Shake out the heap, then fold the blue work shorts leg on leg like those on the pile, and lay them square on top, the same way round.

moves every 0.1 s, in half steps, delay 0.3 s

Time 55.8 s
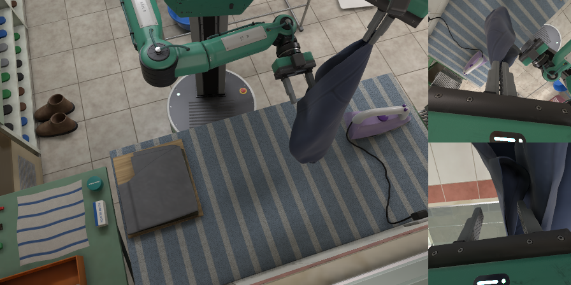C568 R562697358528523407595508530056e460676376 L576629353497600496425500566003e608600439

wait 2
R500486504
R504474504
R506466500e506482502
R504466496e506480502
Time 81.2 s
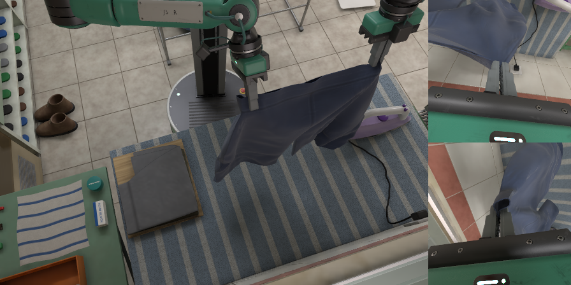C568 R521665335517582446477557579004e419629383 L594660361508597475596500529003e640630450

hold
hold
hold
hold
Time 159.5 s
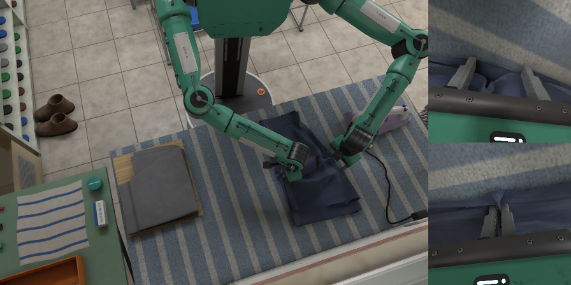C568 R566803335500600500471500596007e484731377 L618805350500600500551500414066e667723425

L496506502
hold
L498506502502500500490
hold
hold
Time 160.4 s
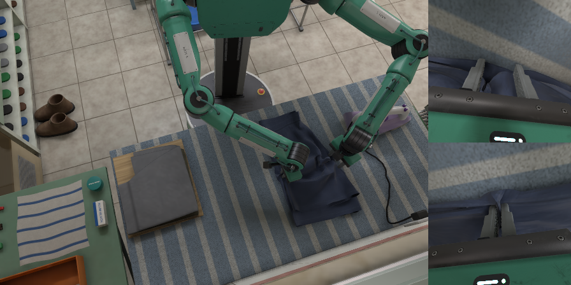C568 R566803335500600500471500596007e484731377 L618805350500600500552500414040e667723425

hold
L498504504502500500497
hold
L498506502500500500490
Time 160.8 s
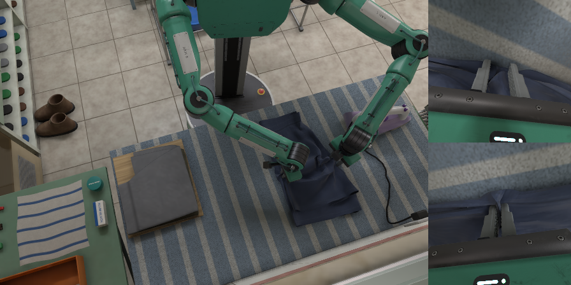C568 R566803335500600500471500596007e484731377 L617805350500600499551499414030e667723425

hold
L498506502502500500490
hold
L498506502500500500495
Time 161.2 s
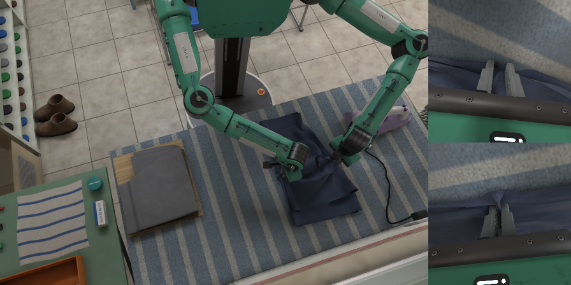C568 R566803335500600500471500596007e484731377 L617805350500600499551499414019e667723425

L498506502500500500495
hold
hold
hold
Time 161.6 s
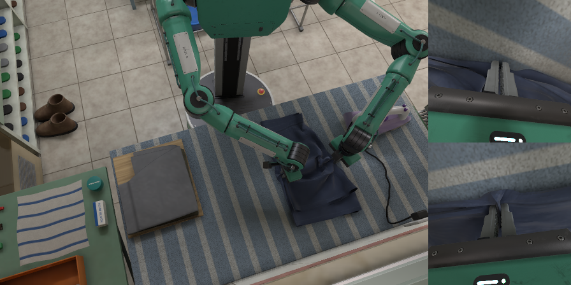C568 R566803335500600500471500596007e484731377 L617805350499600500552500414005e667723425

L498504502500500498490
hold
L498506502
hold
hold
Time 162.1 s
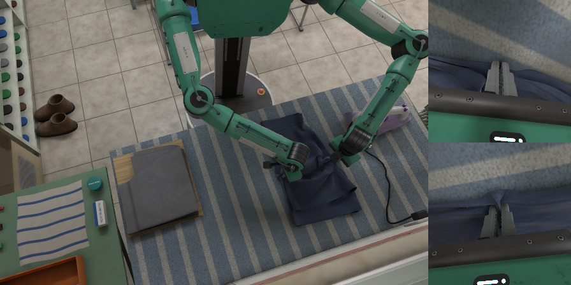C568 R566803335500600500471500596007e484731377 L617805350500600500552500414004e667723425

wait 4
R498498502 L498496502
R498486502 L498484502
R498474502 L500470502
R496464504498500500490 L500458504
R498462504 L498456504
R498466502 L498460502
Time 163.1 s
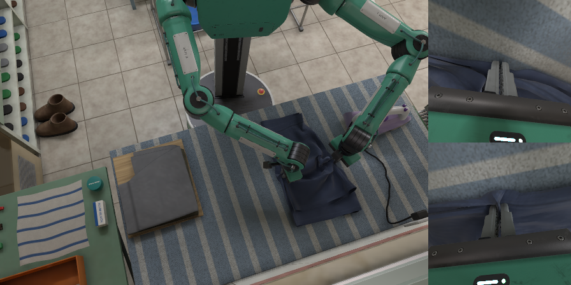C568 R566802335500600500471500596005e483730376 L617803350500600500552500414004e667722425

R498480502 L500476502
R498492502
L498498502
hold
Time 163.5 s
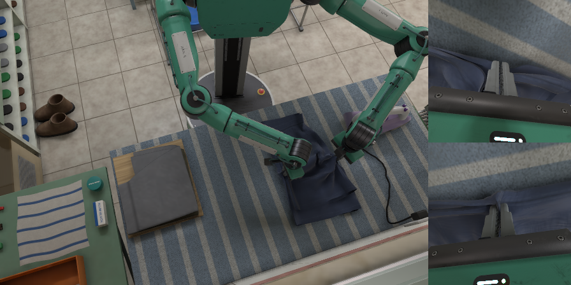C568 R566794335500600500471500596005e482727375 L617795350500600500552500414004e668719426

hold
hold
R498512502 L498512502500502500500
R498526502500502500500 L498530502
R500534502 L498538502
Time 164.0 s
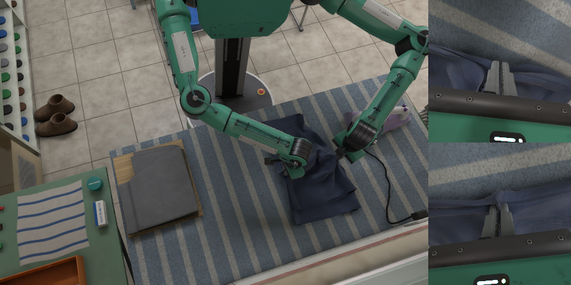C568 R566794335500600500471500596005e481727375 L617795350500600500552500414004e668719426

R500534502500500500528 L498536502500500500529
R498520502 L498520502
R496506504
hold
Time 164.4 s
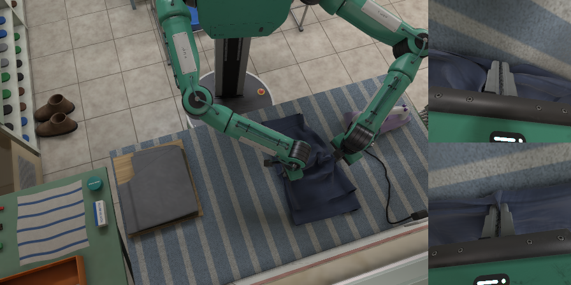C568 R566802335500600500471500596017e483731377 L617803350500600500551500414022e667722426

R498498502500500498528 L498498502500500500522
R498496502 L500494502
R498490502500500500500 L502486502
R496468502 L504464504
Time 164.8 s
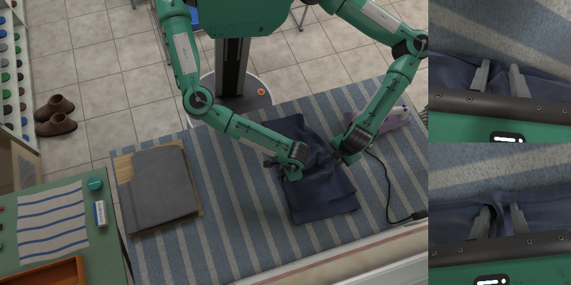C568 R566802335500600500471500596053e483732377 L617803350500600500551500414053e667723425

R494444502e493470490 L504442506
R490426505e487460485 L498426508498504504500e513470511
R489422513500500500494 L485422515496508506500e515472517
R482430533 L468432532493512510500e515478521
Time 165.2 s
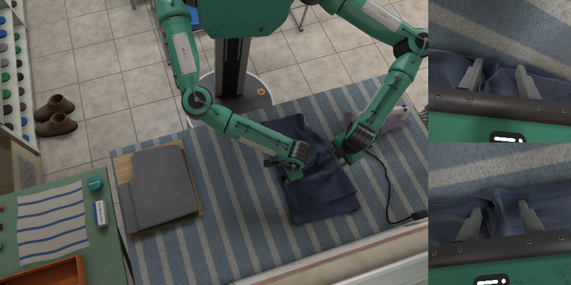C568 R565796335500600500471500596061e481728375 L618796350500600500551500414055e668720427

R477446555 L451448550493514512500
R470464575 L443464565495514512500
R468478584 L438476577495514512500
R469490589 L438490581495514514500
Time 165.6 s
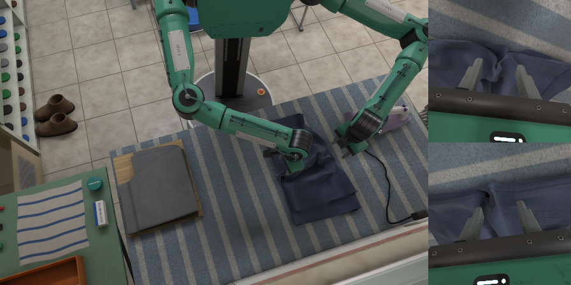C568 R562782341500600500471500596055e473722372 L612782356493600496544500410055e672715433

R469498591e460510500 L440498579495512514500
R469504593e464508500 L438502579495512514500
R469508591 L438506579495510514500
R469514591 L440512581497508514500
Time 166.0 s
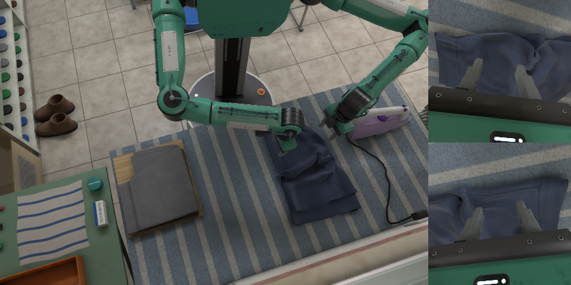C568 R556779360500600499471501596055e463723371 L599780373483598493535500406055e676715441

R471516589 L446516579497506512500
R474518575 L456518568497502510500
R479520561502500500500 L465520554e502506508
R488512531 L480512531500500502500e502502502
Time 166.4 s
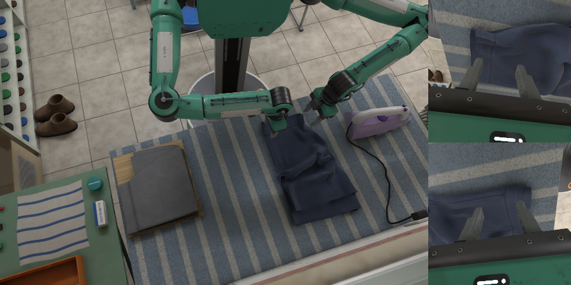C568 R549781379500600499471501596055e456726372 L587782390473596492529500404055e678716447

Le500498498
R498500502
hold
hold
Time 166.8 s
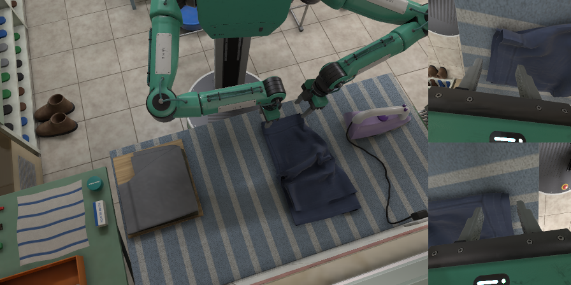C568 R547784386500600500471500596055e455729373 L582785397471595491529500404055e678717448

L498498502
R498504502 L498502502
R500512502 L496512502500500498500
R502522504498500498500 L494522500500500494500
R504532504498500496500 L490532499501500490500
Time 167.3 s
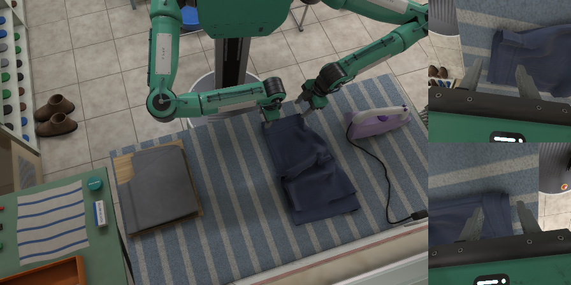C568 R547785387500600500471500596055e455729373 L583785397471595491529500404055e678717448

R504538504498500496500 L490536501501500490500
R504540502 L490536499501500490500
R506540504498500496500 L490538499501500488500
R506538504 L490538501501498488500
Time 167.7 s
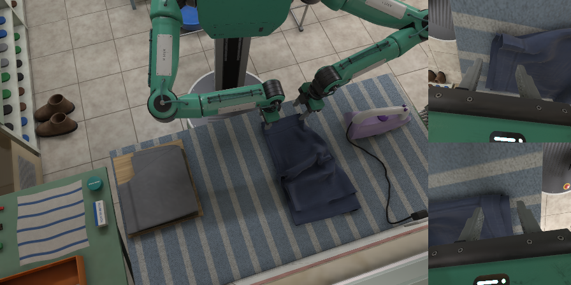C568 R548791387502600499471501596055e455733374 L581792397476597492529499404055e676721443

R504534504498500498500 L490532501501498490500
R502526504498498498500e504506502 L492524502500500494500
R502516502e502502500 L496514502500500496500
hold
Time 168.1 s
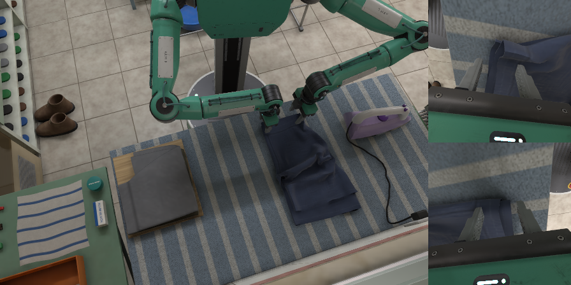C568 R549801388504600498471503596055e455738376 L579801397484598492529497404055e672726437

R498500502 L498500500
L498498500
hold
R500502502 L498500502
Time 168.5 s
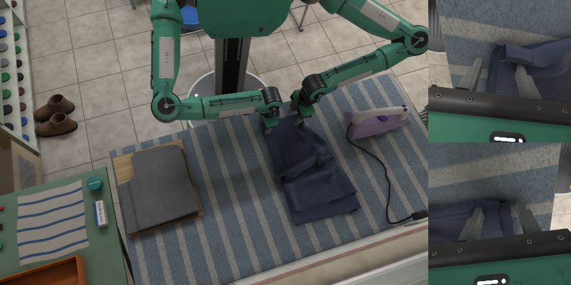C568 R550802387504600498471503596055e456738376 L579802397486599492529497404055e671728436

R500508502 L496508502
R500514502 L496512502
R500514502 L496512500
R500510504 L498512500
